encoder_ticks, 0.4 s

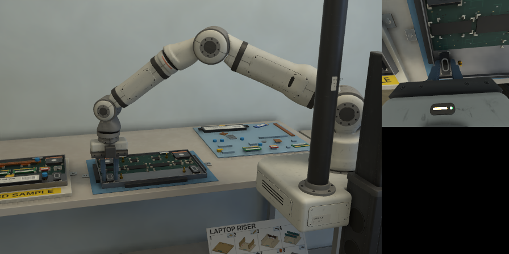R joints -63 61 67 0 51 64, 372 610 844, 1 1 -100, 0 -100 -1, 26. Torso joints 537. Base. Camera -994 756 1430, 91 -28 -30, -28 -96 1
1330,2742,2815,2042,2625,2772,26,537,0,0,2048

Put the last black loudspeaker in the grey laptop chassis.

1332,2719,2825,2043,2637,2774,26,537,0,0,2048
